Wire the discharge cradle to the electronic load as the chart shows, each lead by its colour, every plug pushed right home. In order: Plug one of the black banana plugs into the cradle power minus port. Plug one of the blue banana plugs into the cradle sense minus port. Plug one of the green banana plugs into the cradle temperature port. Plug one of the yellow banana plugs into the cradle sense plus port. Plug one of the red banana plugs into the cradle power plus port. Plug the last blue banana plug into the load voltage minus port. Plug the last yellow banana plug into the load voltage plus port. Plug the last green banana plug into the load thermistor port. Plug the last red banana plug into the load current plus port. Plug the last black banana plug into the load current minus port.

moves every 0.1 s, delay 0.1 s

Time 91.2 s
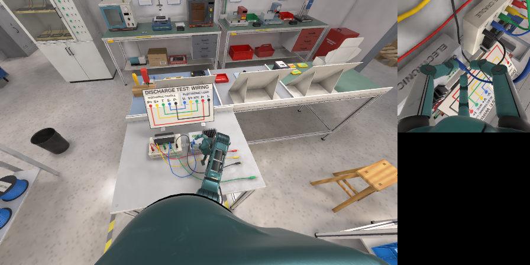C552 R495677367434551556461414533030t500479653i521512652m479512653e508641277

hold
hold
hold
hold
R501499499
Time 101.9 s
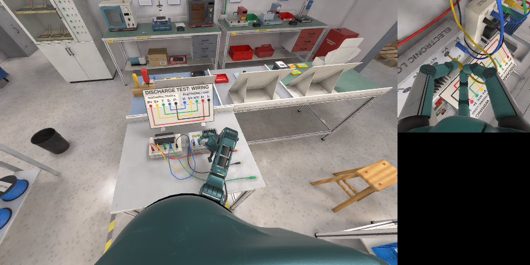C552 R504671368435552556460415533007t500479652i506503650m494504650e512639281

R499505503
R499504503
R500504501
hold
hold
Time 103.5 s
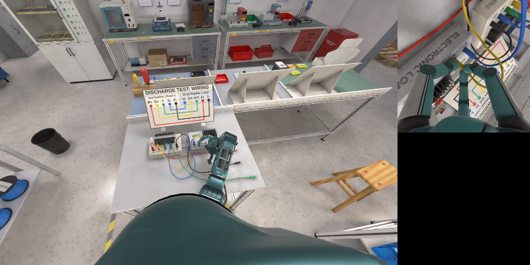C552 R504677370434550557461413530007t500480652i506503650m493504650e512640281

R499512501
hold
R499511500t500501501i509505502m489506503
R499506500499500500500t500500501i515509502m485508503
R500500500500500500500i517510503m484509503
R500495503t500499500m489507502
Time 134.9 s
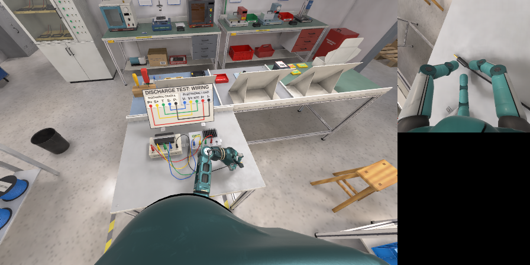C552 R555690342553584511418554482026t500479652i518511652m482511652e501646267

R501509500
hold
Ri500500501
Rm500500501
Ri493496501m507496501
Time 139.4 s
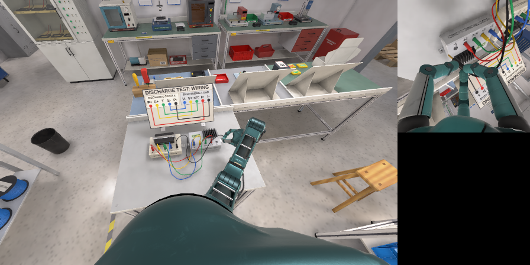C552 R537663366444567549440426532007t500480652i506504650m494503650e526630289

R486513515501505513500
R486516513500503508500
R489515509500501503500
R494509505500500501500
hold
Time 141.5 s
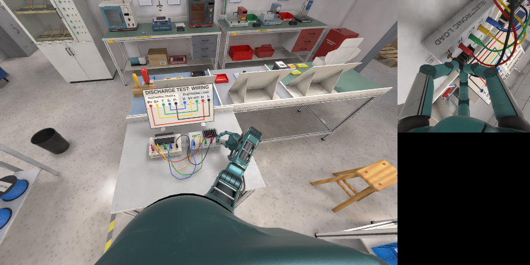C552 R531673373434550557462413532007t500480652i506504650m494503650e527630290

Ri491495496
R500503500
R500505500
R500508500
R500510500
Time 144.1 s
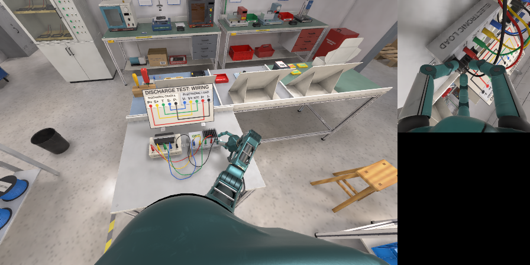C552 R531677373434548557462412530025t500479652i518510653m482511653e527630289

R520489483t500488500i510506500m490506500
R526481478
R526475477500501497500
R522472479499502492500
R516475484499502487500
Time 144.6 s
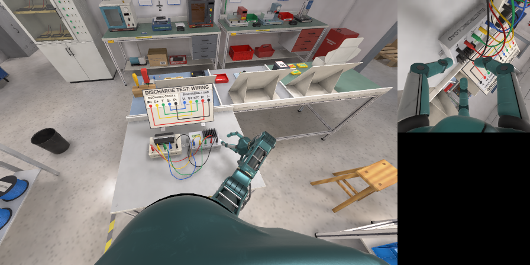C552 R543667363436551558460414531050t500466652i528516653m471516653e531632284

R511482490501502484500
R507487493502502483500
R506489493503502483500
R507488493502501483500
R507487492498501484500
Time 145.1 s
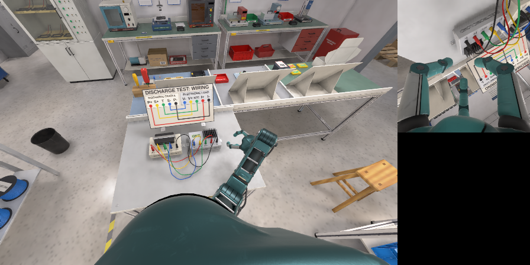C552 R549659357457565562437429531050t500466652i529517653m471517653e527636280

R506490495493500491500
R505495498488500500500
R504498501488500504500
hold
R500500500
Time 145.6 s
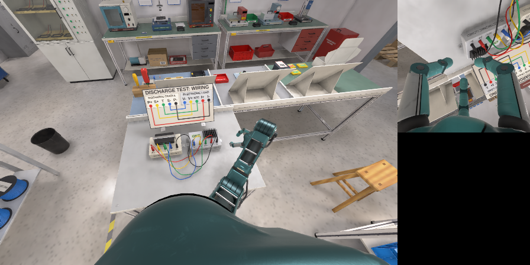C552 R552655355463577552431440540050t500466652i529517653m471517653e528633285

hold
hold
hold
hold
hold
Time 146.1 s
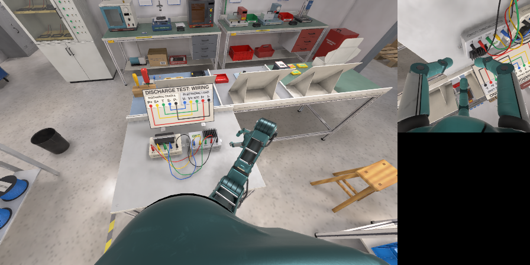C552 R552655355463577551431440540050t500466652i529517653m471517653e528632285

hold
hold
hold
hold
hold
hold
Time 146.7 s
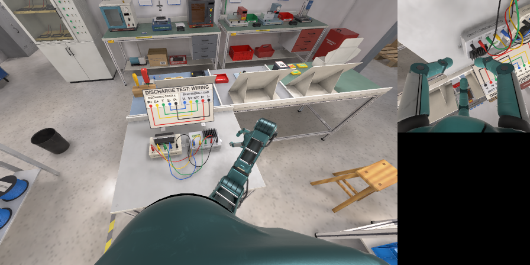C552 R552655355463577552431440540050t500466652i529517653m471517653e528632285

hold
hold
hold
hold
hold
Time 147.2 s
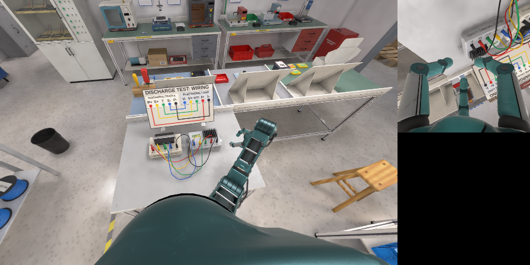C552 R552655355463577552431440540050t500466652i529517653m471517653e528632285

done
